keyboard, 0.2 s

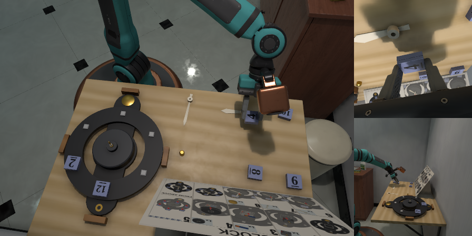R 211 686 375, -7 83 -55, 99 0 -12, 39. Base. Camera 741, -2 88 47, 100 3 0

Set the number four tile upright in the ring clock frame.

> a50 r9 s2 q8 x10
